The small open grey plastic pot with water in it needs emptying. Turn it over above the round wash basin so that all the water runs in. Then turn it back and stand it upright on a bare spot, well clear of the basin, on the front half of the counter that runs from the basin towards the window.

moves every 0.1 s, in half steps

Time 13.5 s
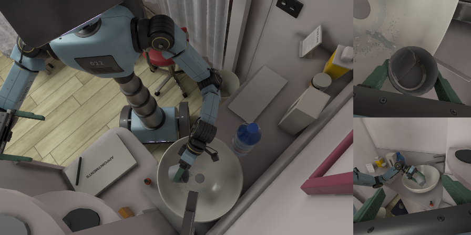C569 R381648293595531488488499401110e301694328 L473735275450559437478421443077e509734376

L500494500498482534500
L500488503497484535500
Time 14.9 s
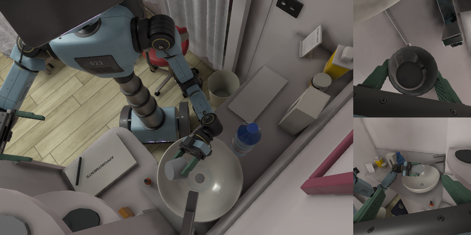C569 R381648293595531488488499401110e301694328 L473705276439486422564434461077e485745382

L501454502489504536500
L500462503495506536500
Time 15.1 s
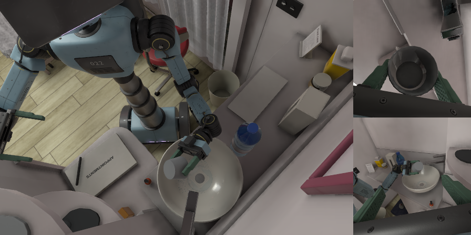C569 R381648293595531488488499401110e301694328 L473700276440475424572442462077e481746380

L501470502501508537500
L501478502509510536500
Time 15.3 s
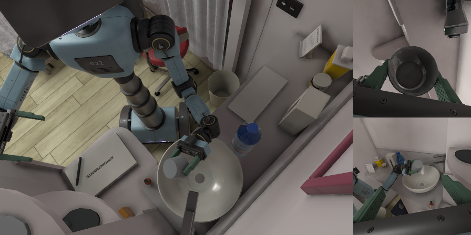C569 R381648293595531488488499401110e301694328 L473697276442468425578454459077e478747379

L501486502515512534500
L500494500519514531500
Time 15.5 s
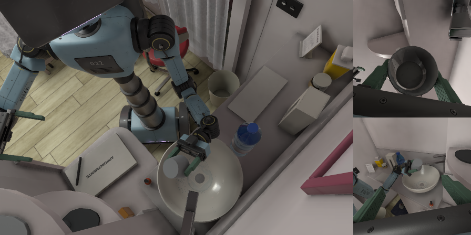C569 R381648293595531488488499401110e301694328 L473696276442466426581467452077e478747378

L500500500520514530500
L500500500519512526500
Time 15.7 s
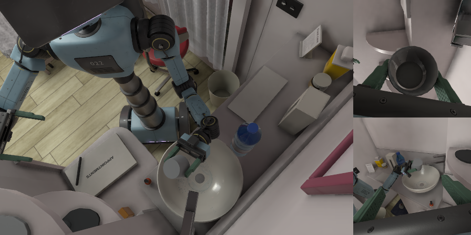C569 R381648293595531488488499401110e301694328 L473696276442465426581479446077e478747378

L500500500516508521500e500500500
L500500500510506513500
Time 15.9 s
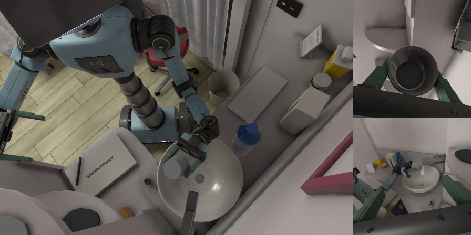C569 R381648293595531488488499401110e301694328 L473696276442465426581488443077e478747379

L500500500505504506500
hold
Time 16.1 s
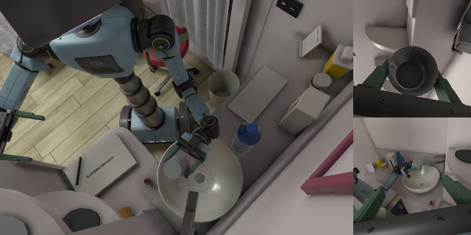C569 R381648293595531488488499401110e301694328 L473696276442465426580490441077e478747379

hold
L500500500492494489500
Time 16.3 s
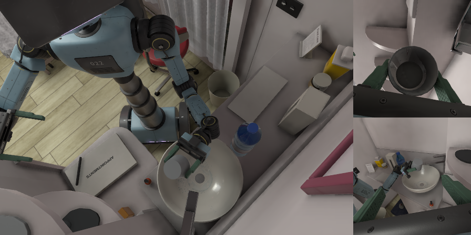C569 R381648293595531488488499401110e301694328 L473696276442466426581489442077e478747379

L500500500483488478500
L500500500475484466500
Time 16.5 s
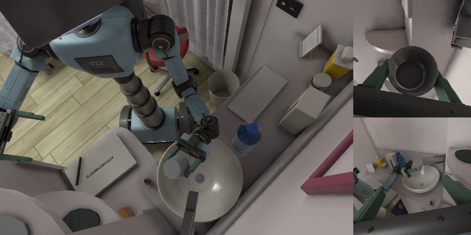C569 R381648293595531488488499401110e301694328 L473696276442466426582476448077e478747379

L500500500466480455500
L500500500457474443500e487500492
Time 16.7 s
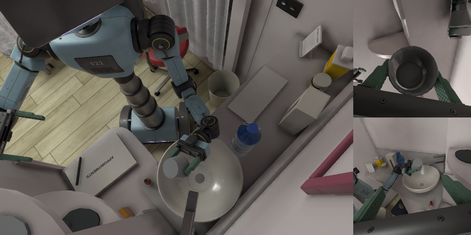C569 R381648293595531488488499401110e301694328 L473696276442466426579454459077e477747378

L500500500449470433500
L500500500446466428500
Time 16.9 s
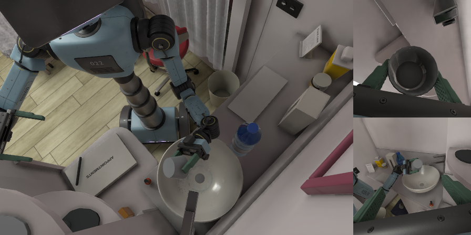C569 R381648293595530488488499401110e301694328 L473696276442466426567428480077e476747377

L500500500443466425500
L500500500442466423500e484500492
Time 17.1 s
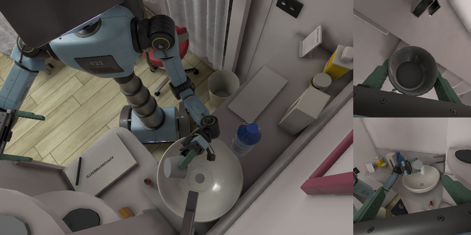C569 R381648293595531488488499401110e301694328 L473696276442466426545411505077e475747377

L500500500441466425500
L497500500442466426500
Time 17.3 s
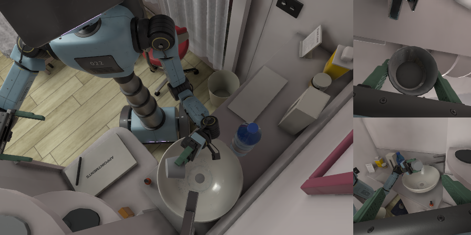C569 R381648293595531488488499401110e301694328 L473696276442466426517406530077e473747376

L501500502446466428500
L506502508459472443500
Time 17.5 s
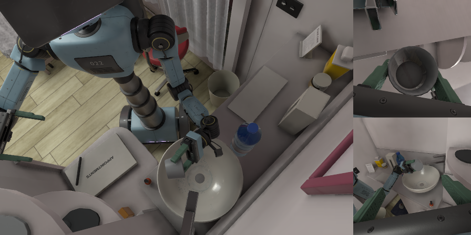C569 R381648293595531488488499401110e301694328 L474696276442466426488413548077e472747376

L511504514474480459500
L519508528486482468500
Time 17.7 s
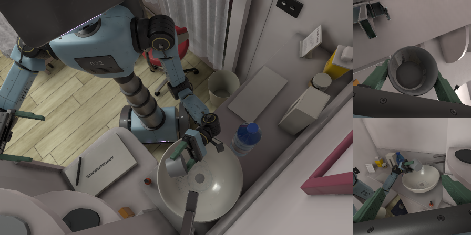C569 R381648293595531488488499401110e301694328 L475697278443468424473420554077e473747377

L528514544494480469500e507506545
L540518560500478467500e510506560
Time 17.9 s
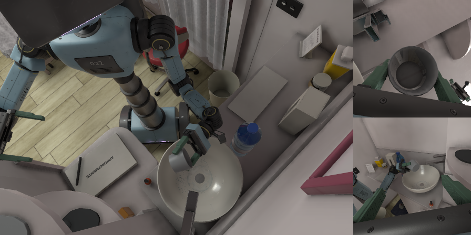C569 R381648293595531488488499401110e301694328 L479699284446474420460425552077e473748382

L549522571504478469500
L553524577508480471500
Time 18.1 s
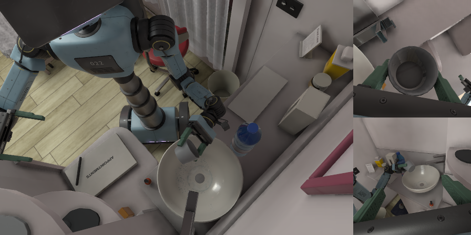C569 R381648293595531488488499401110e301694328 L485701292451482415447429546077e475748390

L553524577511480472500
L553524577513480470500
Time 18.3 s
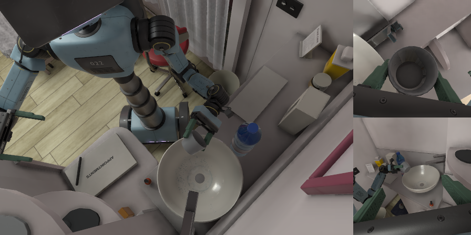C569 R381648293595531488488499401110e301694328 L491704301456491411436434538077e477747400

L553524580513480470500
L554524582513482470500e502482576
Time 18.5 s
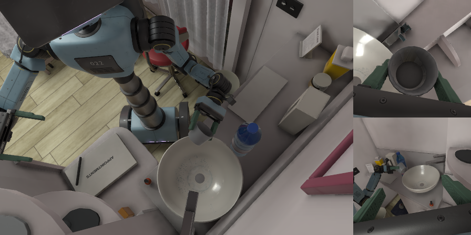C569 R381648293595530488488499401110e301694328 L497707310462501407426440530077e479746409

L556526581514484469500
L556526581516484468500
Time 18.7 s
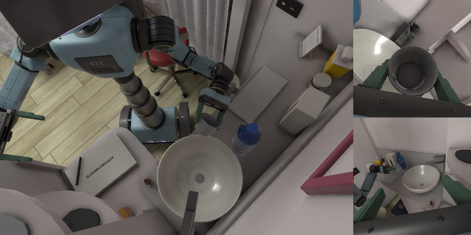C569 R381648293595530488488499401110e301694328 L503710319469510406417448522077e479743417

L556526581514484469500
L557526579514486469500
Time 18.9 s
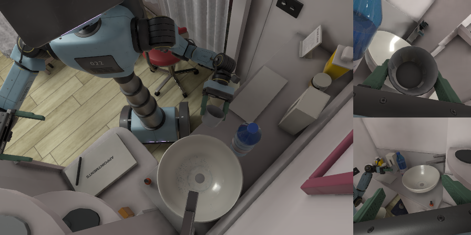C569 R381648293595530488488499401110e301694328 L509713328476519405411457514077e478740425

L559526575516486468500
L563526570515486466500
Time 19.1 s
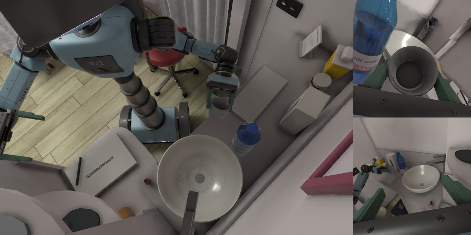C569 R381648293595530488488499401110e301694328 L516715336484527405405469507077e478737432

L565526566513488468500
L567526562513488468500
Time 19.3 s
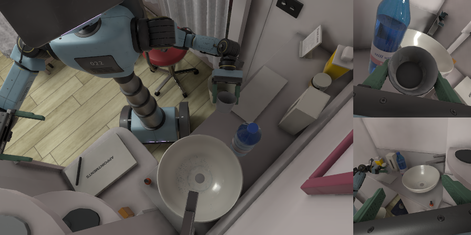C569 R381648293595530488488499401110e301694328 L523718343492533406402481502077e477734436

L571526557513486468500
L572524556514484479500
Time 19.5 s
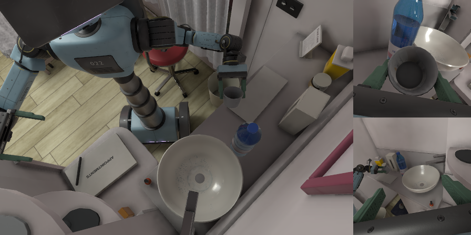C569 R381648293595530488488499401110e301694328 L531721350501538408400492496077e476733439

L572524556516480491500
L571526557516476498500
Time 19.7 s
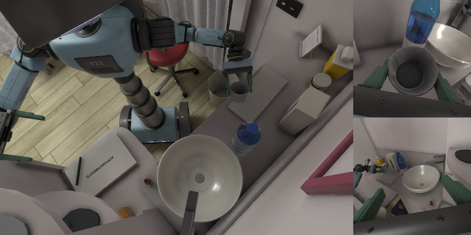C569 R381648293595531488488499401110e301694328 L539724356509544410401495488077e477731441

L571526557515472504500e503490510
L571524557514472505500e507492510
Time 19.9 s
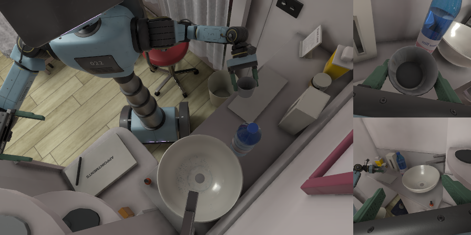C569 R381648293595530488488499401110e301694328 L546726362517549414403494477077e477729443

L569524555514474505500
L571526557514474505500
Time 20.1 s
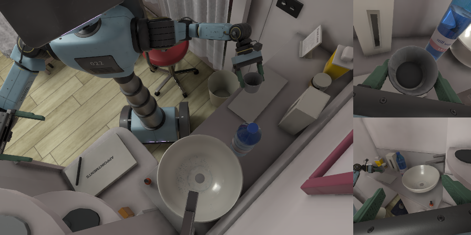C569 R381648293595531488488499401110e301694328 L554729368524554419406494467077e479728444

L570526560515472504500
L570524560515472504500
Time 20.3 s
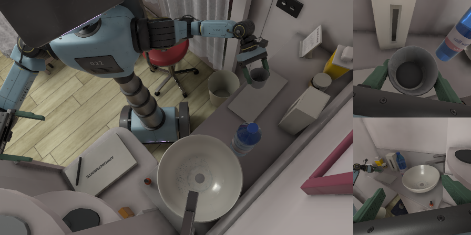C569 R381648293595531488488499401110e301694328 L562732375532558425410494457077e481726445

L569524558515474504500
L569526558514474505500
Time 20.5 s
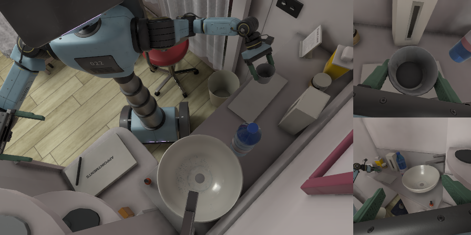C569 R381648293595530488488499401110e301694328 L569735381538563432414495448077e483725446

L569524561514472505500
L569526561514472505500
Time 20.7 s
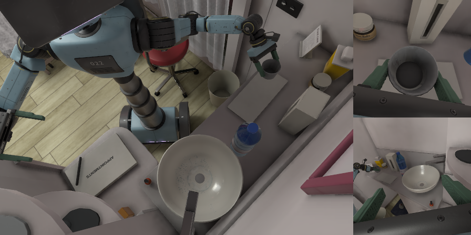C569 R381648293595530488488499401110e301694328 L577738388543567440420496439077e486723447

L568526557512472503500e530494493
L570530553510472503500
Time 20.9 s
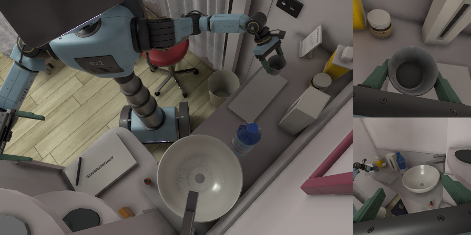C569 R381648293595530488488499401110e301694328 L585741394548570447427498431077e490722447

L570534550507470502500
L568536547506470501500
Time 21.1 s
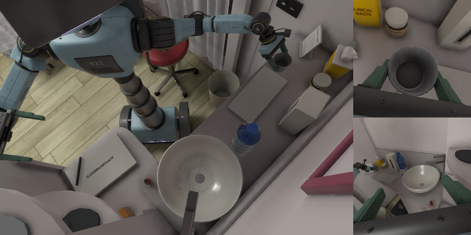C569 R381648293595531488488499401110e301694328 L592745400553572454435499424077e493722445

L563536543503472500500
L555532536500476500500
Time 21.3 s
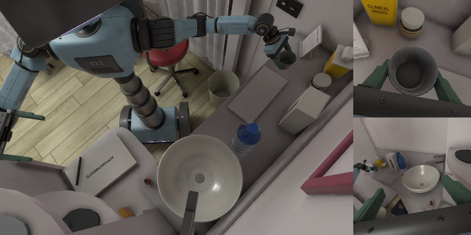C569 R381648293595531488488499401110e301694328 L599749404557572461443500418077e496722443

L545526526500480500500
L530518520502486499500
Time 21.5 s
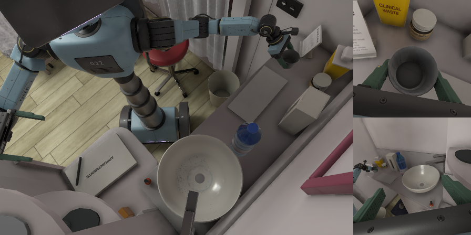C569 R381648293595531488488499401110e301694328 L603751407559572465449500414077e498722441

L518510511502492499500
L508504504500496500500
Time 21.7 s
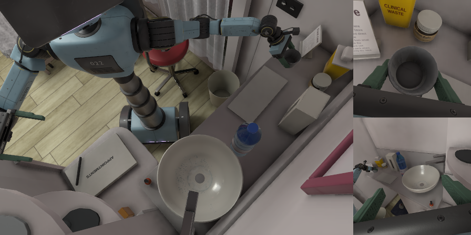C569 R381648293595531488488499401110e301694328 L605752408561572466451500413077e499723441

hold
hold
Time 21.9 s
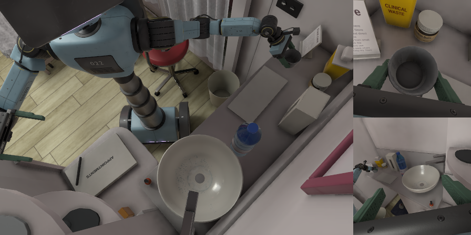C569 R381648293595531488488499401110e301694328 L605752408561572466451500413077e500723440

L504506499
L510516500
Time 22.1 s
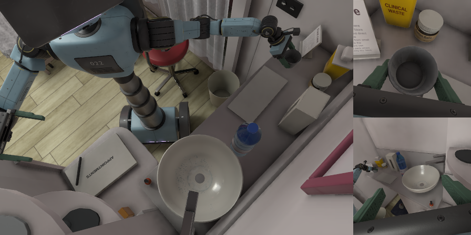C569 R381648293595530488488499401110e301694328 L606753408560572466451500413077e500723440

L519528498
L525538496
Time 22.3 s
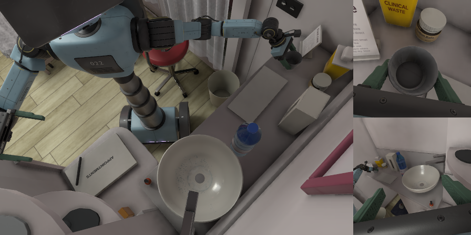C569 R381648293595531488488499401110e301694328 L608757408560572466451500413077e501723439

L520538497e515510476
L514532499
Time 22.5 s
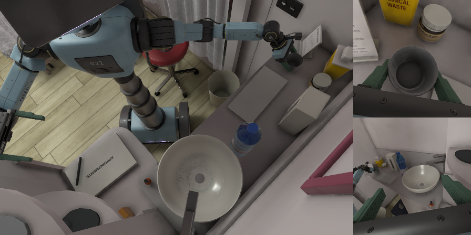C569 R381648293595531488488499401110e301694328 L610761407560572466451500413077e503724436

L506526501
L500522500
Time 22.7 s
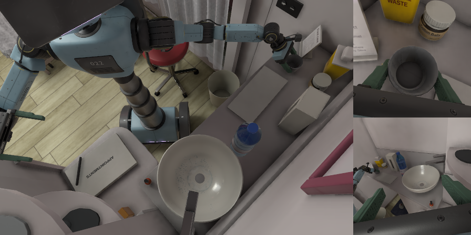C569 R381648293595531488488499401110e301694328 L611763407560572466451500413077e504724435

L500516500
L500510500
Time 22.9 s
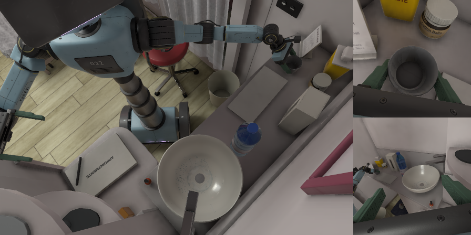C569 R381648293595531488488499401110e301694328 L611765407560572466451500413077e504725434

L500504500
hold
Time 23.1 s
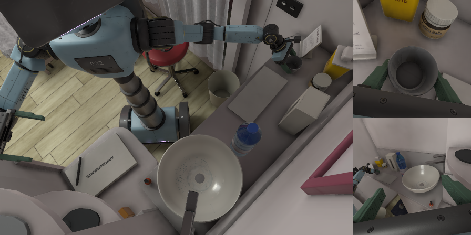C569 R381648293595530488488499401110e301694328 L611765407561572466451500413077e504725434

hold
hold
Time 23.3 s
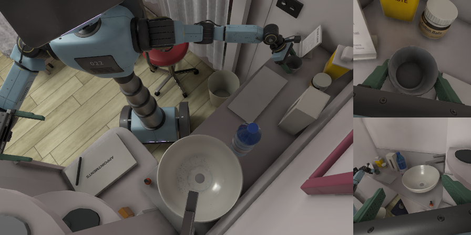C569 R381648293595530488488499401110e301694328 L611765407561572466451500413077e504725434

L498500501500500500521
hold
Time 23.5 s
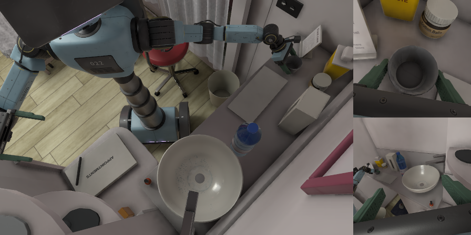C569 R381648293595531488488499401110e301694328 L611765408560572466451500413092e504725434

hold
hold
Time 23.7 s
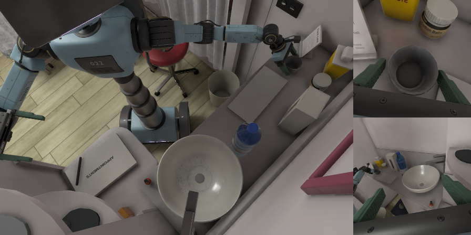C569 R381648293595531488488499401110e301694328 L611765408561572466451500413098e503725434

hold
L498494501
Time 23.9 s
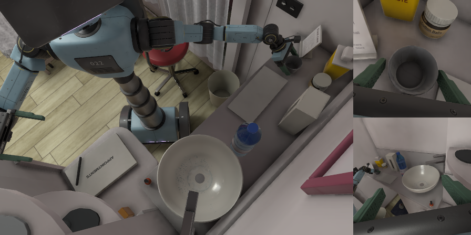C569 R381648293595531488488499401110e301694328 L610765408561572466451500413098e503725434

L494486505
L484474509
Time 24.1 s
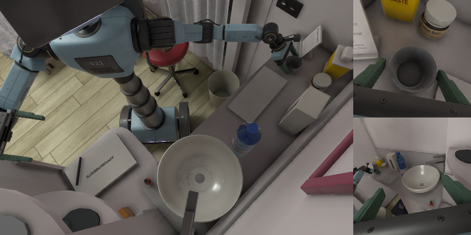C569 R381648293595531488488499401110e301694328 L610763408561572466451500413098e503725435

L477460512
L468448517
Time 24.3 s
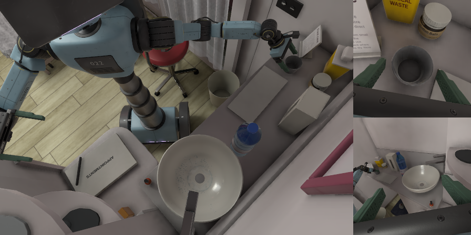C569 R381648293595531488488499401110e301694328 L607758410561572466451500413098e501724438

L457440523
L454442525
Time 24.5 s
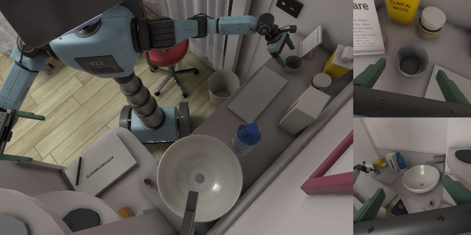C569 R381648293595531488488499401110e301694328 L602751413561572466452500413098e497723442

L457448523e465494527
L468464517
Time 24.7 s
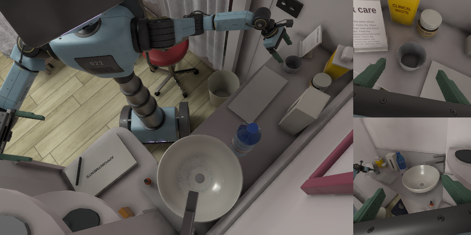C569 R381648293595530488488499401110e301694328 L597746415561572466451500413098e493722445

L480478510
L492490506
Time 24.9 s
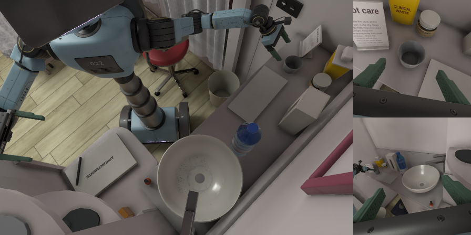C569 R381648293595531488488499401110e301694328 L595744416561572466451500413098e491721447

hold
hold
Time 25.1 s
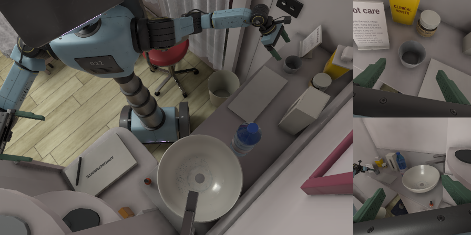C569 R381648293595531488488499401110e301694328 L595744416561572466451500413098e491721447

hold
hold
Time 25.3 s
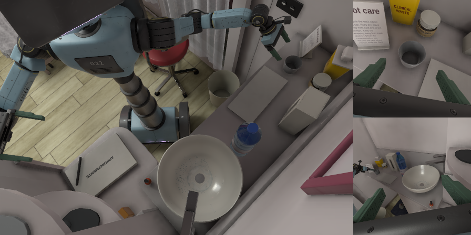C569 R381648293595531488488499401110e301694328 L595744416561572466451500413098e491721447

hold
hold
